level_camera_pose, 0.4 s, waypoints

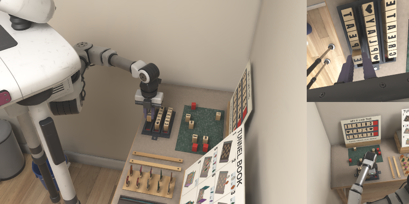R -21 905 981, 0 100 0, 98 0 -21, 19. Base. Camera 966, 0 65 76, 100 0 0
R495726495500600500598500479019 B500500500

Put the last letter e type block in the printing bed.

R495732496500600500598500479012
